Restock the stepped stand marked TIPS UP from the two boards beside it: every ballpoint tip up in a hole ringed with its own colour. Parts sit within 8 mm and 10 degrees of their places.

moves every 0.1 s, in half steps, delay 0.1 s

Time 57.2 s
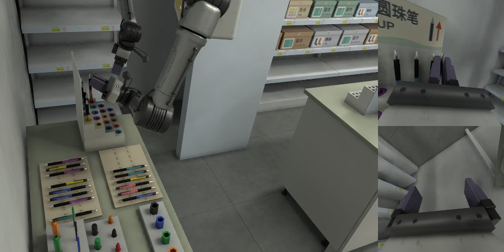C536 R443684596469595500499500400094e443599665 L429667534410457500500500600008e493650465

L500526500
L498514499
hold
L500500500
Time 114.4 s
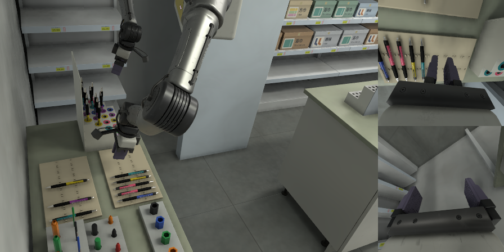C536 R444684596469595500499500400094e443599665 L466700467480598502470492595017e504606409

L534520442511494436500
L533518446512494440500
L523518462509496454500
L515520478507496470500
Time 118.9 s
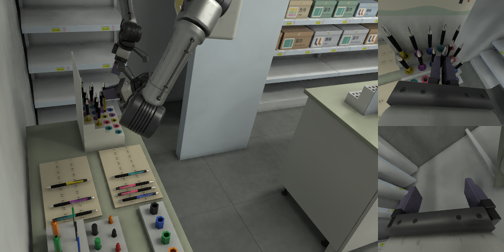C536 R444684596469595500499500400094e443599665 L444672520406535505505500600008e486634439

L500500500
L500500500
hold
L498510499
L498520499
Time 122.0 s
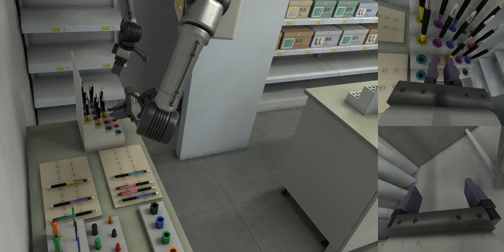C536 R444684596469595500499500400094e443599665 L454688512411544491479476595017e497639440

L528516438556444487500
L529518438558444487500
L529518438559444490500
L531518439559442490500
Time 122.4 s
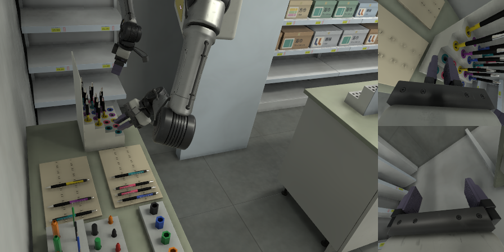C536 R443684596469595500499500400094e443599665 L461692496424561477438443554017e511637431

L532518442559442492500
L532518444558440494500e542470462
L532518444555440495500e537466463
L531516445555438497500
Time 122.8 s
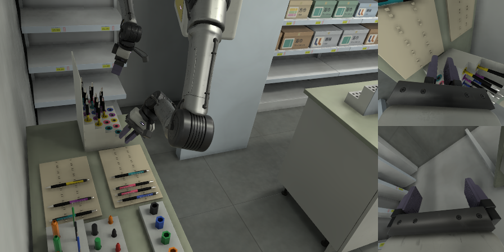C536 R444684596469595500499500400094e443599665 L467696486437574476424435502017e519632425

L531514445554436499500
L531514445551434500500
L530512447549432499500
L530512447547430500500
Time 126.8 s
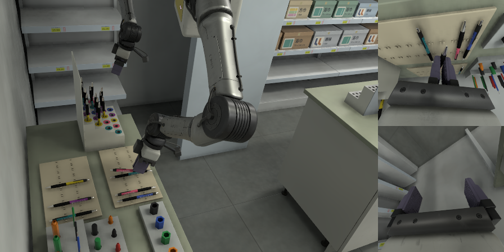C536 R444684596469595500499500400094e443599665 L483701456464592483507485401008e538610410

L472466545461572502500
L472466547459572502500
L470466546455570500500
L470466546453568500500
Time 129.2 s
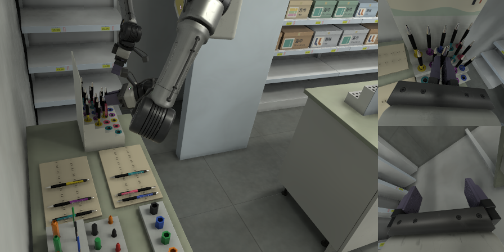C536 R444684596469595500499500400094e443599665 L448671512406534505505500600008e494631432

L498510499
L498520499
L500530500
L500538500
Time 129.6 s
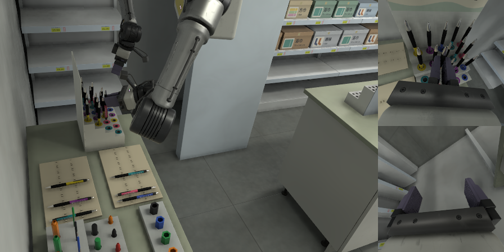C536 R443684596469595500499500400094e443599665 L448674511406534504505500600008e494632432

L500542500
L500544500
L502538501
L502526501
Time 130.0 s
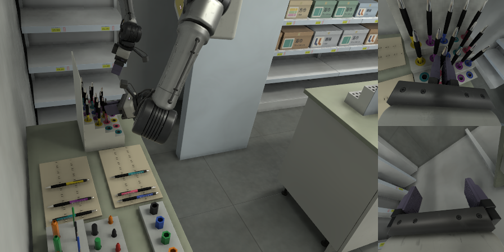C536 R443684596469595500499500400094e443599665 L448683512406534504505500600008e495634434

L500514500
hold
hold
hold
L500498500500500500510
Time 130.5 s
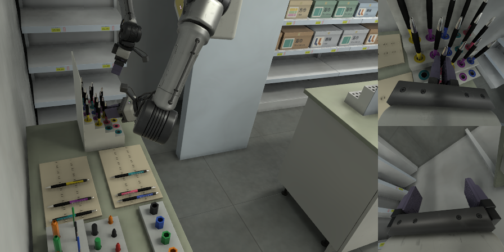C536 R443684596469595500499500400094e443599665 L448686512406534504505500600008e496636436

L500500500500500500509
L500500500
hold
hold
hold
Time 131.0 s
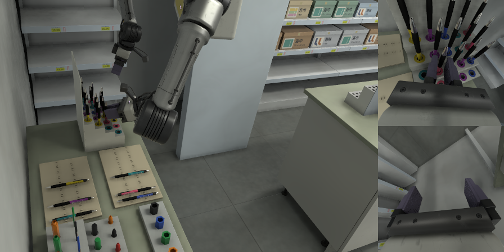C536 R443684596469595500499500400094e443599665 L448686512406534504505500600017e496636436

L509500499
L522500498e503500497
L533504491500498494500
L535508481501496485500
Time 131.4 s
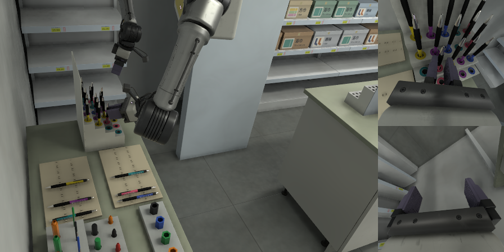C536 R444684596469595500499500400094e443599665 L452686511407536504504500600017e497636435

L535514464504494472500
L529520445505490457500
L522526429508488445500
L522532423510488438500
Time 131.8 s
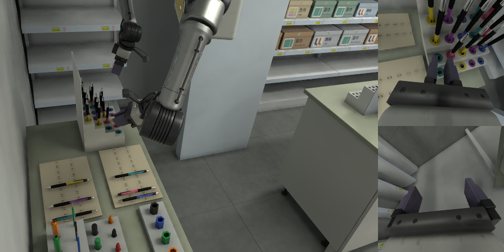C536 R444684596469595500499500400094e443599665 L458690500421561500497495600017e501629426

L524534419513486432500e496430441
L526534418513486432500e490426447
L526532420513484432500
L526530424513484432500
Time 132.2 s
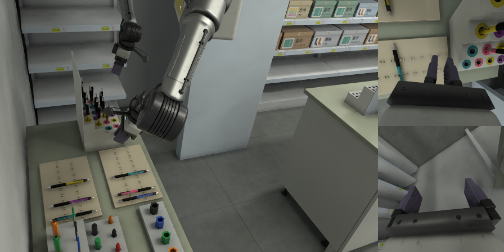C536 R443684596469595500499500400094e443599665 L464698483460591501483491598017e500613414

L525526426513486432500
L525520428512486434500
L523516434511486436500
L522516442509488441500
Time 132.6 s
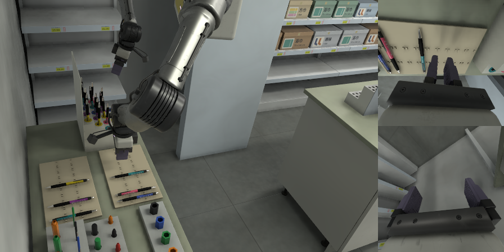C536 R443684596469595500499500400094e443599665 L469702467507599508469495595017e495603410

L517516453507490452500
L513518471506492468500
L507518486503496482500
hold
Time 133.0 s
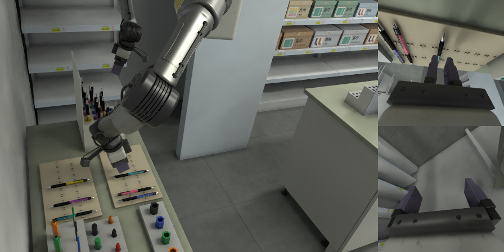C536 R444684596469595500499500400094e443599665 L472706460531594513462499593017e492602411

L501502498
hold
hold
L500518500
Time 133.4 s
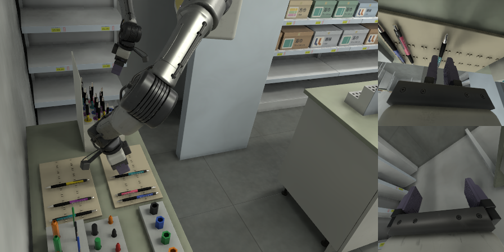C536 R444684596469595500499500400094e443599665 L472706460532594513462500593017e492602411

L500532500
L500532500
L500524500
hold
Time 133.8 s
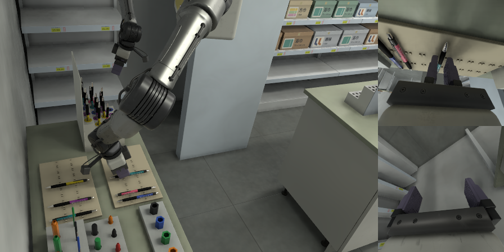C536 R443684596469595500499500400094e443599665 L472712460532594513462500593017e491606413

L500504500
hold
hold
L500500500500498500483
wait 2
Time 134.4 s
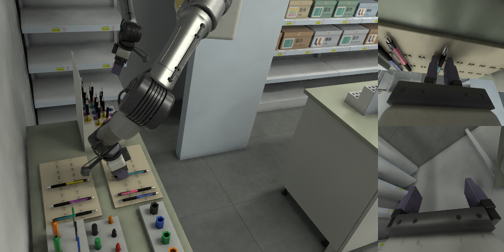C536 R443684596469595500499500400094e443599665 L472713460531594513462500592017e491607414

hold
hold
hold
L500492500
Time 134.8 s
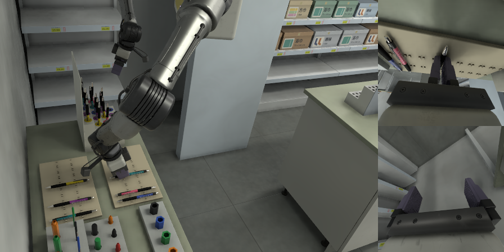C536 R443684596469595500499500400094e443599665 L472713460531594513462500592008e491607414

L500476500
L497462503498502506500
L494454511497504514500
L490452522496508528500
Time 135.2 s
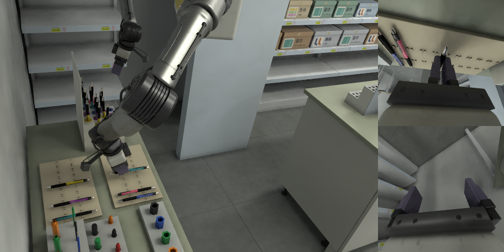C536 R443684596469595500499500400094e443599665 L471707460529595512463500593008e492604412

L484454532492512544500
L479452544489514558500
L475448550487514563500
L472442553486516567500
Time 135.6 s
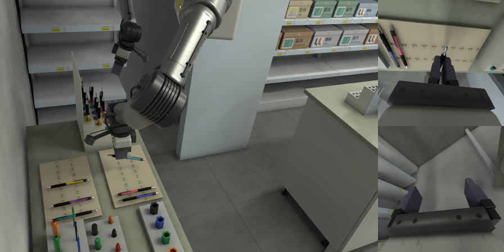C536 R443684596469595500499500400094e443599665 L468696468495600504472494596008e497600408

L468438556485516569500
L469436561485516569500
L470438563485516569500
L468440569487516570500e489556534
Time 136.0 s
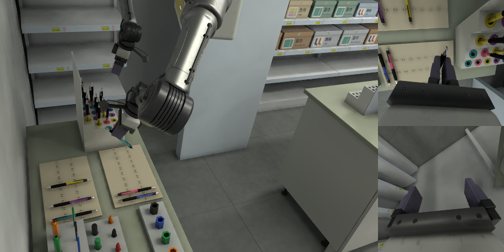C536 R443684596469595500499500400094e443599665 L461683480447585497487495599008e502606409

L466446575489516569500
L466456575491516563500
L470470568494514555500
L476484553497510542500
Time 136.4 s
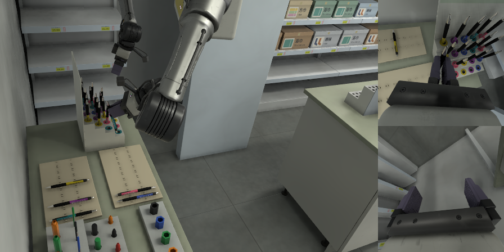C536 R443684596469595500499500400094e443599665 L454671497412547501501499600008e498621420

L485498535498508527500
L490504520499506515500
L497504507
L499502502499500502500
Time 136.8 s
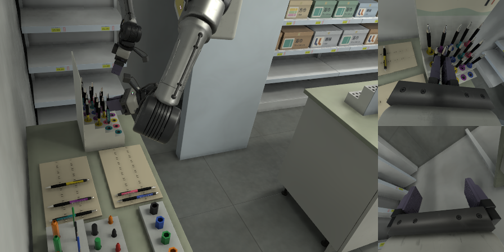C536 R444684596469595500499500400094e443599665 L451671503406535505505500600008e497625424

hold
hold
L500510500
L500520500
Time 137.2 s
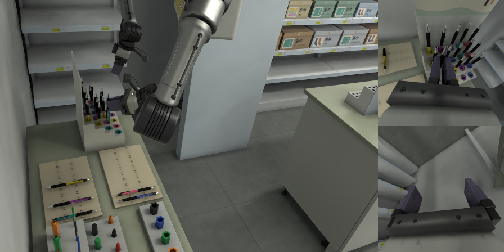C536 R443684596469595500499500400094e443599665 L451672503406534504505500600008e497626425

L500530500e495508509
L501538498
L498542499
L500544500
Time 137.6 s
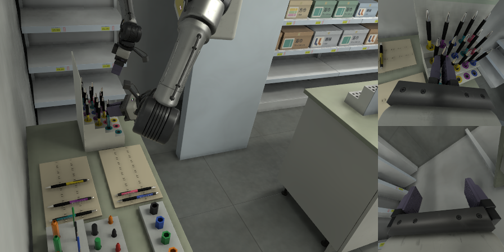C536 R443684596469595500499500400094e443599665 L451680503406534504505500600008e497629427

L500536500
L500526500
L500514500
hold
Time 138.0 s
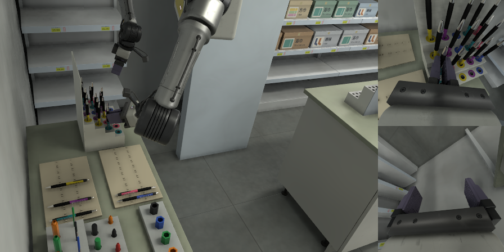C536 R443684596469595500499500400094e443599665 L451686503406534504505500600008e497630429

hold
hold
L500500500500500500510
L500500500500500500509
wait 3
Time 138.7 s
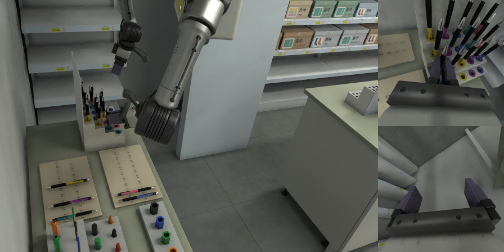C536 R443684596469595500499500400094e443599665 L452686503406534504505500600014e497631429

hold
L509500499
L522500498
L533504491500498496500
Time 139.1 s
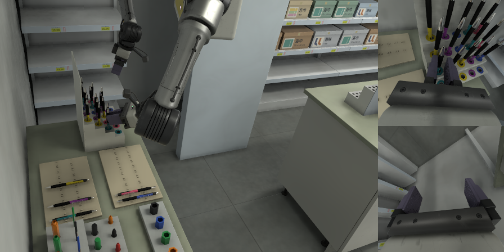C536 R443684596469595500499500400094e443599665 L453686503406534505505500600017e498631429

L536510479500496487500
L529516462503494475500e511474470
L524524441507492464500e509458459
L520532424509490454500
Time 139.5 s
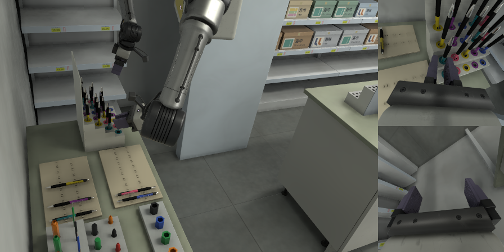C536 R444684596469595500499500400094e443599665 L459688498410543502502499600017e501629425

L522536412508490445500
L525534409509488441500
L528532408509488441500
L530530409512488440500
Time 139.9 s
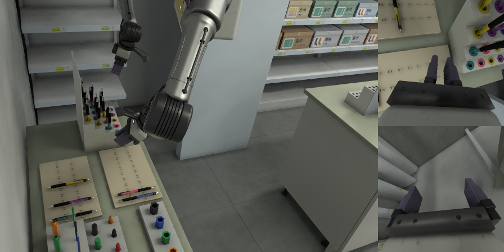C536 R443684596469595500499500400094e443599665 L464695480432574500492494600017e504615414

L534528408512486440500
L535522413511486442500e493432472
L533518418510488444500
L531514422510488446500
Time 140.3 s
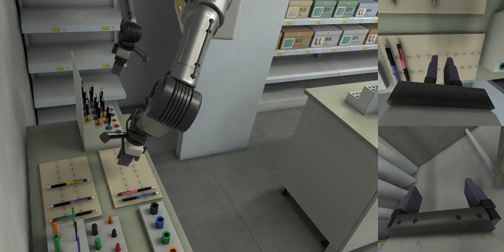C536 R444684596469595500499500400094e443599665 L472701459474597503478491597017e504596405

L532510426509488448500
L530506430508488450500
L528506436507490453500e492488499
L525508443505492457500e504506501
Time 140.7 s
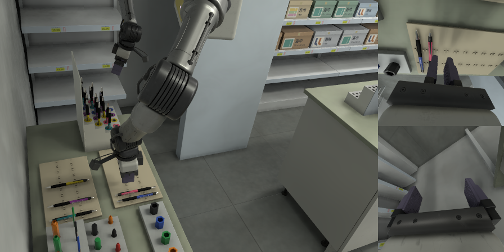C536 R443684596469595500499500400094e443599665 L478703443511599509467495594017e501590403

L524512460506494466500e500514504
L514516475504496478500
L506514489502498490500
L503506497
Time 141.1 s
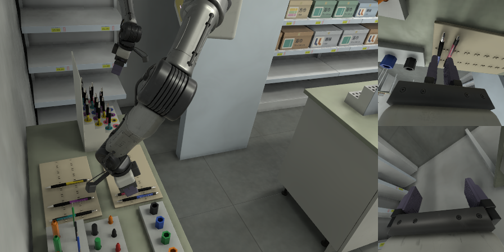C536 R443684596469595500499500400094e443599665 L482706435530594513463499593017e501592404

hold
hold
L499516502
L499532502499498497500
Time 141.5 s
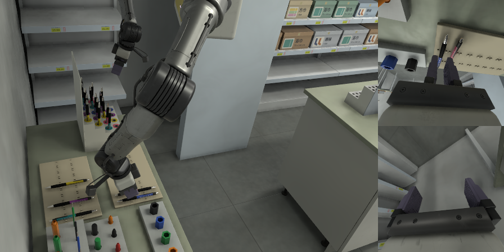C536 R443684596469595500499500400094e443599665 L482707435531594513462500593017e500593405

L501532503
L500522500500500500500
L501512498
hold
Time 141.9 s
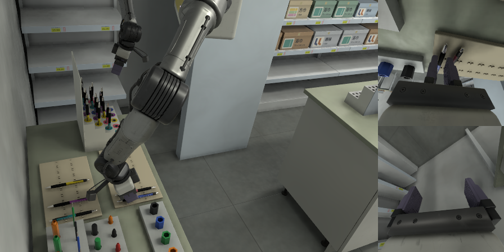C536 R443684596469595500499500400094e443599665 L482713435532594513462500592017e498597407

hold
hold
L500500500500500500483
hold
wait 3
